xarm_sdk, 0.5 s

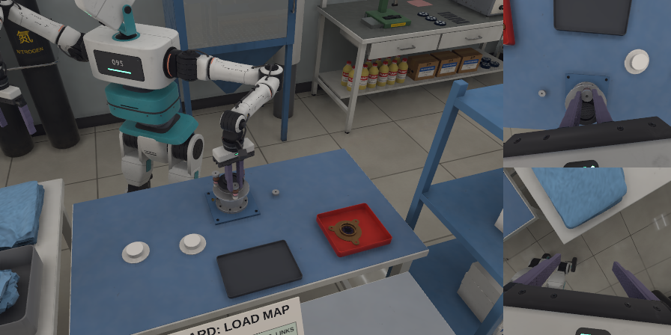R 395 -322 226, 0 0 -100, 0 -100 0, 128. L 327 528 143, 0 0 -100, 78 -63 0, 26. Base. Camera 1271 948 1068, -72 -27 -63, -35 94 0
right.set_servo_cartesian([394.9, -321.6, 226.2, -179.9, 0.0, 0.0])
right.set_gripper_position(850)
left.set_servo_cartesian([327.2, 528.4, 142.8, -180.0, 0.1, 51.0])
left.set_gripper_position(170)
base.move(0.0, 0.0, 0.0)

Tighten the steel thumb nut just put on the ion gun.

right.set_servo_cartesian([394.9, -321.3, 226.4, -180.0, 0.0, 0.0])
left.set_servo_cartesian([328.0, 529.0, 141.8, -180.0, 0.1, 10.8])
left.set_gripper_position(0)
